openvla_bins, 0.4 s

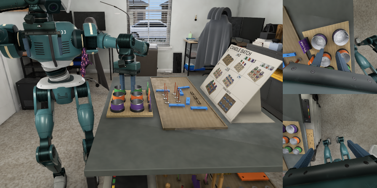R -396 -170 810, 0 92 38, -95 12 -28, 110. L -62 -28 901, 1 92 38, -92 -14 37, 40. Base. Camera 430, 0 -92 -38

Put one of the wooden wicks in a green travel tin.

128 128 128 128 128 128 255 193 105 160 128 89 113 38 128 128 128
